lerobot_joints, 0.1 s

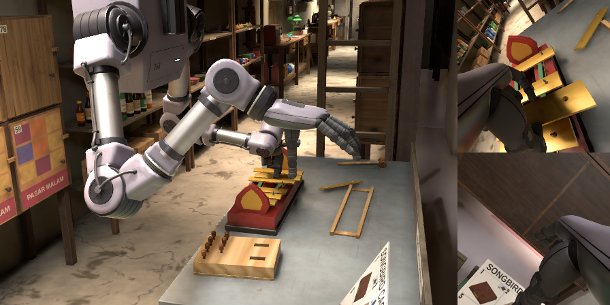R joints 11 27 132 24 -80 11, 522 -326 439, 36 1 -93, 92 14 35, 96, tips 15 -12 123, 26 105 124, 5 106 125, -16 106 122, -40 102 103. L joints -20 18 105 -19 -95 108, 257 468 120, 0 0 -100, 22 -98 0, 20, tips 14 -22 110, 23 -69 111, 5 -45 62, -12 -43 56, -28 -40 51. Torso joints 638. Base. Camera 643 -1226 728, -30 91 -29, 95 31 -3
{"right_j1.pos": 10.8, "right_j2.pos": 27.4, "right_j3.pos": 131.7, "right_j4.pos": 23.6, "right_j5.pos": -80.3, "right_j6.pos": 11.2, "right_grip.pos": 100, "right_thumb_x.pos": 15.0, "right_thumb_y.pos": -12.1, "right_thumb_z.pos": 123.1, "right_index_x.pos": 25.9, "right_index_y.pos": 105.4, "right_index_z.pos": 124.4, "right_middle_x.pos": 5.0, "right_middle_y.pos": 106.3, "right_middle_z.pos": 125.3, "right_ring_x.pos": -16.1, "right_ring_y.pos": 106.2, "right_ring_z.pos": 121.7, "right_little_x.pos": -39.7, "right_little_y.pos": 102.0, "right_little_z.pos": 103.2, "left_j1.pos": -20.5, "left_j2.pos": 17.7, "left_j3.pos": 104.8, "left_j4.pos": -18.6, "left_j5.pos": -95.0, "left_j6.pos": 107.5, "left_grip.pos": 21, "left_thumb_x.pos": 14.0, "left_thumb_y.pos": -21.8, "left_thumb_z.pos": 109.9, "left_index_x.pos": 22.9, "left_index_y.pos": -69.3, "left_index_z.pos": 110.6, "left_middle_x.pos": 5.0, "left_middle_y.pos": -45.2, "left_middle_z.pos": 62.4, "left_ring_x.pos": -11.8, "left_ring_y.pos": -43.2, "left_ring_z.pos": 56.0, "left_little_x.pos": -27.8, "left_little_y.pos": -40.4, "left_little_z.pos": 51.2, "t1.pos": 637.5, "forward.pos": 0.0, "left.pos": 0.0, "turn_left.pos": 0.0}

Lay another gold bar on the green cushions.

{"right_j1.pos": 10.9, "right_j2.pos": 27.3, "right_j3.pos": 131.6, "right_j4.pos": 23.4, "right_j5.pos": -80.3, "right_j6.pos": 11.1, "right_grip.pos": 100, "right_thumb_x.pos": 15.0, "right_thumb_y.pos": -12.0, "right_thumb_z.pos": 123.1, "right_index_x.pos": 25.9, "right_index_y.pos": 105.4, "right_index_z.pos": 124.4, "right_middle_x.pos": 5.0, "right_middle_y.pos": 106.3, "right_middle_z.pos": 125.3, "right_ring_x.pos": -16.1, "right_ring_y.pos": 106.2, "right_ring_z.pos": 121.8, "right_little_x.pos": -39.7, "right_little_y.pos": 102.0, "right_little_z.pos": 103.2, "left_j1.pos": -27.5, "left_j2.pos": 22.6, "left_j3.pos": 107.4, "left_j4.pos": -14.8, "left_j5.pos": -90.6, "left_j6.pos": 110.1, "left_grip.pos": 6, "left_thumb_x.pos": 18.5, "left_thumb_y.pos": -50.1, "left_thumb_z.pos": 95.6, "left_index_x.pos": 20.9, "left_index_y.pos": -43.3, "left_index_z.pos": 94.5, "left_middle_x.pos": 5.0, "left_middle_y.pos": -45.2, "left_middle_z.pos": 62.3, "left_ring_x.pos": -11.7, "left_ring_y.pos": -43.3, "left_ring_z.pos": 55.9, "left_little_x.pos": -27.6, "left_little_y.pos": -40.5, "left_little_z.pos": 51.2, "t1.pos": 637.6, "forward.pos": 0.1, "left.pos": -0.1, "turn_left.pos": 0.0}
